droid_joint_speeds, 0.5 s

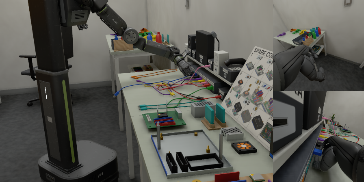R joints 31 19 32 33 -66 -64 138, 426 -644 21, 21 -53 -82, -73 -65 23, 11, tips 15 24 91, 14 58 93, 5 36 61, -8 34 56, -19 33 48. L joints 122 2 140 128 -61 -72 -114, 420 314 253, 8 -49 -87, -98 -17 0, 20, tips 13 -17 91, 14 -62 92, 5 -36 62, -8 -35 54, -18 -33 49. Torso joints 822. Base. Camera -1126 -1624 519, 70 65 -30, 67 -74 -6

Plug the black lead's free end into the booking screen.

[-0.71, -0.44, 0.08, 1.60, 0.42, -0.09, -0.94, 0.90, 0.000, 0.003, 0.000, 0.001, -0.003, -0.002, 0.001, -0.001, -0.001, 0.001, 0.000, -0.003, 0.002, -0.002, 0.004, 0.04, 0.20, 0.11, 0.03, 0.25, 0.20, -0.10, 0.77, 0.000, -0.003, 0.000, -0.002, 0.002, 0.000, 0.000, 0.000, 0.000, 0.000, 0.002, 0.002, 0.000, 0.000, 0.000, 0.001, 0.000, 0.000, 0.000]
